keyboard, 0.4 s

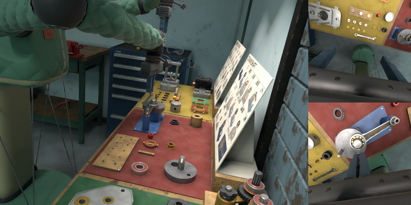R 17 334 1063, 0 100 0, -50 0 -86, 5. L 59 113 1376, 0 100 0, -20 0 -98, 110. Base. Camera 475, 4 35 94, 99 -11 0

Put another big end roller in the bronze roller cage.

R> a1 f19 w1 x5
